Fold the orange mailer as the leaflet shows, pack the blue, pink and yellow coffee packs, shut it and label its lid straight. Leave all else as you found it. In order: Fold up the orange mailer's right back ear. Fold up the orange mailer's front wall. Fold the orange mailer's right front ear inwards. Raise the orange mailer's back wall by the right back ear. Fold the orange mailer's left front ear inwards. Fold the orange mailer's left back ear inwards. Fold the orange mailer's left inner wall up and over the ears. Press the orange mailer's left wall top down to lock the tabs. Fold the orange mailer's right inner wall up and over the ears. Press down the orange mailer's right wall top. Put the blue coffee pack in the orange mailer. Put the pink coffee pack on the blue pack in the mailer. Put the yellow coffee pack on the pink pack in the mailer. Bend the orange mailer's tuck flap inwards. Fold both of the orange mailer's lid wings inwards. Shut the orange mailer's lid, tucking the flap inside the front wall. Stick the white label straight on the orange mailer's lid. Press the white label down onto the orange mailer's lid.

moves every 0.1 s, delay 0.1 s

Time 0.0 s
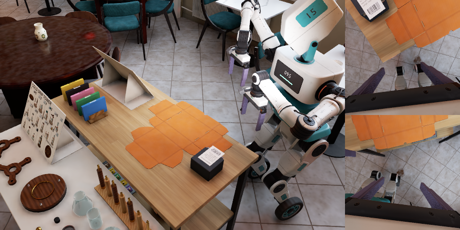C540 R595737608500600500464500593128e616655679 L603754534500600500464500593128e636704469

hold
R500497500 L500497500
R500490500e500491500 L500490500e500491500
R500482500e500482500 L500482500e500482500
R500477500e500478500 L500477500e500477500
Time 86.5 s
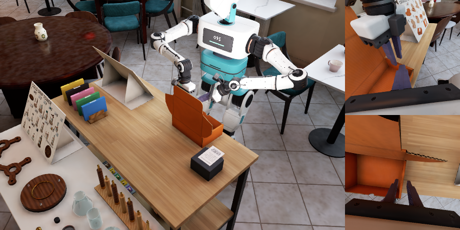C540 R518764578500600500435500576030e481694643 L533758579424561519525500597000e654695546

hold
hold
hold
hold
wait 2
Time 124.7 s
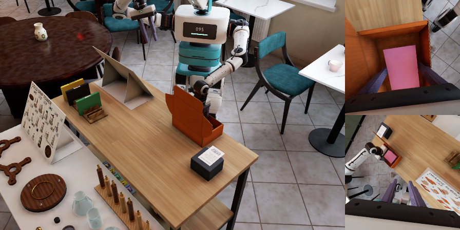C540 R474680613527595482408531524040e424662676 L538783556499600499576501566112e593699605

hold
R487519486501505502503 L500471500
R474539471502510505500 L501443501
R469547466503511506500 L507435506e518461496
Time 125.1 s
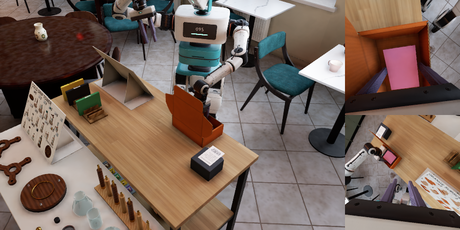C540 R472683611525595482408530527040e424663675 L538779556499600500576501566112e594696605

R469546466502511506500 L513440513501498500516
R470546466502512506500 L510443517504487501500
R469546466502512506500 L502447519508475503500
R469546466502512506500e506510485 L496449518511467504500e503477503
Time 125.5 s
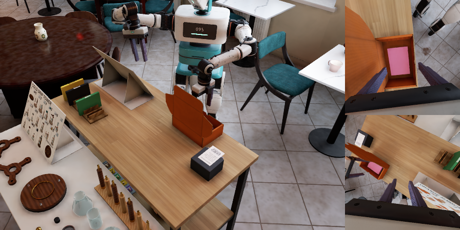C540 R459703596514597483412520543043e423670670 L542752561498600501570500572112e603681604

R469546466502512507500e508509483 L492448517512464504500
R469545467502512507500e510511481 L490447517512464504500
R469545467502512506500e513513478 L489448516512464505500
R469546467501512506500e516515474 L489449515512464505500
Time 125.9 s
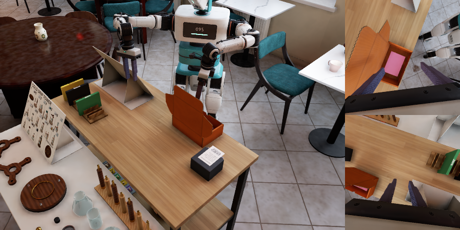C540 R445724581503599486420511559043e427674662 L539729569488598514525490596128e605671606

R467544470501511507500e518515475 L489449515511464504500
R460537488501509506500 L488448514511464504500
R453527508500507504500 L487448512512464505500
R451515527500504503500 L482449508512464505500
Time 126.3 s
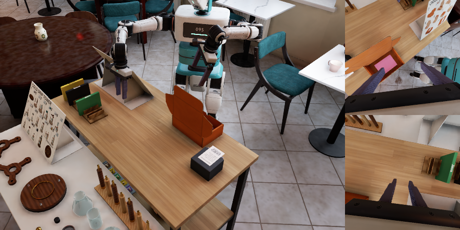C540 R430742571492599490430502572043e433681653 L534706575472594518472473592128e608663609

R454505540 L477451504511464504500
R456500545e470500545 L476455502510467504500e490479511
R456499545e475500545 L478462500509471504500e490480511
R456500545e480504542 L486475499506481503500
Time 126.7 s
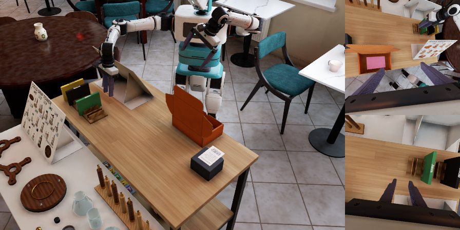C540 R409746587489599490433500574043e422683668 L525684577456589514432457560128e606654613

R456500545e484504540 L493488499503490502500
R456501545e488503539 L497495499
R457500545 L499497500500499500500
R456500545
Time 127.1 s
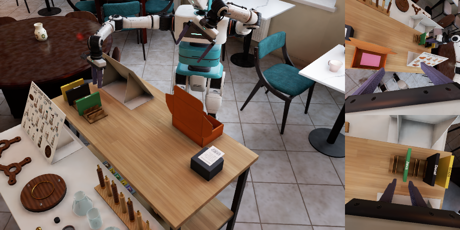C540 R390746607489599490433500574043e414685687 L520677577451587510423452542128e604650615

R456501545 L500500500500500500500
R457501545 L500501499
R458501543
R466505534
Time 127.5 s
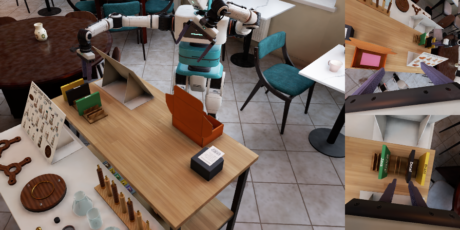C540 R371746627490599490433500574043e412687700 L520677577451587510423452542128e604650615

R477509524
R484509516
R488508512
R493505507
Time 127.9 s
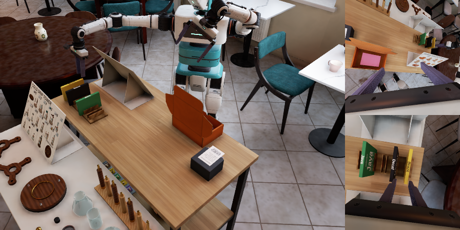C540 R359749639490599490433500574043e412689705 L520677577451587510423452542128e604650615

R496502504
hold
hold
hold
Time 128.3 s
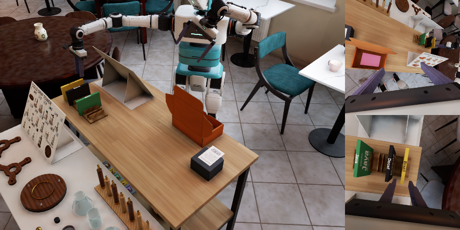C540 R357751641489599490433500574043e412689706 L520677577451587510423452542128e604650615

hold
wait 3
R496513497
R493526494499501499500
R494532494
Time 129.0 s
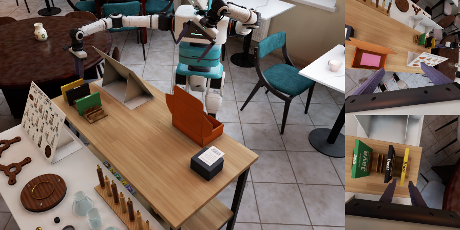C540 R356755640490599490433500574043e412689705 L520677577451587510423452542128e604650615

R496530496500500500460
R498520498500500501460
R499510500500500501460
R499504500
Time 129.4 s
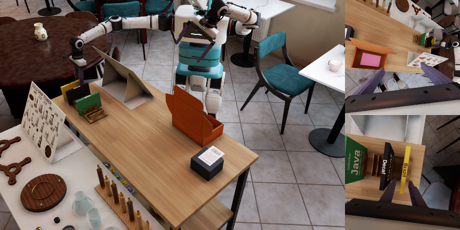C540 R354765639490599490433500574037e412692700 L520677577451587510423452542128e604650615

R499501500500500500474
hold
hold
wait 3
R500473500e500490501 Le501500500
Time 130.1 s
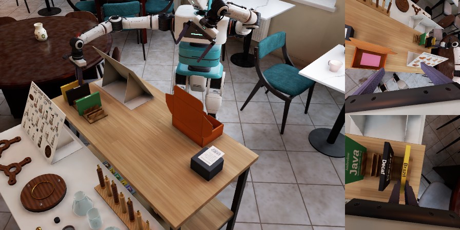C540 R354766639490599490433500574014e412692700 L520677577451587510423452542128e604650615

R501445499
R502432499
R504436497
R515448484
